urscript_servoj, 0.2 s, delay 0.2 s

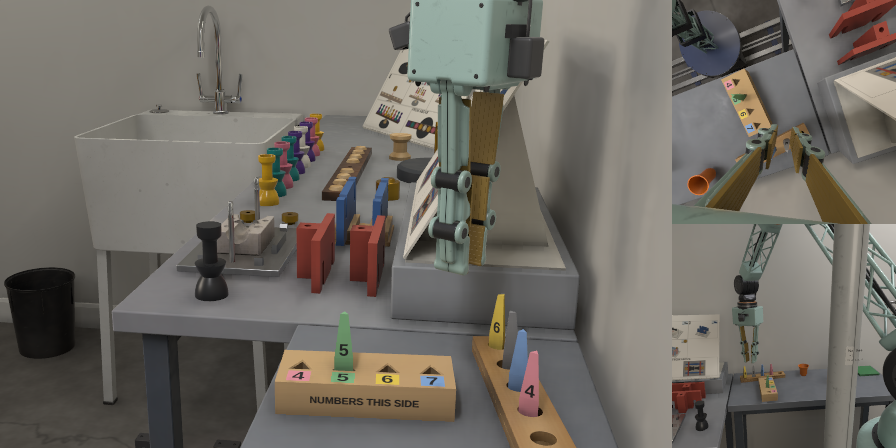R joints -31 38 102 0 41 59, 688 392 141, -2 -1 -100, 47 88 -2, 26. Torso joints 164. Camera 664 -353 375, -13 95 -28, 99 14 1
servoj([-0.5379, 0.6706, 1.7822, -0.0014, 0.7091, 1.0290])
rq_move(217)
set_torso([0.164])

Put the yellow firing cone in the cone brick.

servoj([-0.5423, 0.7446, 1.6648, 0.0024, 0.7333, 1.2156])
